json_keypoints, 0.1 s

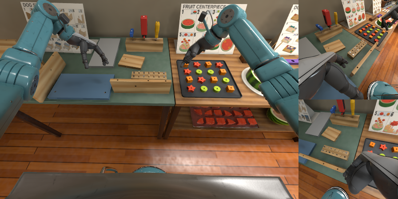R 569 -144 998, -53 57 -63, 76 0 -65, 0, tips 21 44 80, 18 46 124, 6 44 75. L 572 247 999, -61 -34 -72, -78 43 45, 94, tips 16 8 124, 21 -105 124, 3 -99 125. Base. Camera 134 1 1366, 56 1 -83, 2 -100 0
{"right": {"points": [632.5, -212.1, 1073.4, 561.3, -143.7, 1004.6, 576.6, -143.7, 991.6], "thumb": [20.8, 43.9, 80.4], "index": [17.6, 45.7, 123.7], "middle": [5.7, 43.9, 74.7]}, "left": {"points": [644.8, 288.1, 1085.8, 527.5, 272.2, 1025.3, 616.8, 222.5, 973.7], "thumb": [15.9, 7.8, 124.0], "index": [20.7, -104.5, 124.5], "middle": [3.1, -98.8, 125.4]}, "base": [0.0, 0.0, 0.000]}

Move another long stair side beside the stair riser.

{"right": {"thumb": [20.9, 44.1, 80.2], "index": [16.8, 47.7, 124.2], "middle": [5.7, 43.9, 74.6]}, "left": {"points": [644.8, 288.1, 1085.9, 526.9, 272.5, 1025.7, 617.4, 222.2, 973.4], "thumb": [15.7, 11.8, 123.1], "index": [21.2, -105.7, 124.0], "middle": [4.1, -106.4, 125.2]}, "base": [0.0, 0.1, 0.000]}
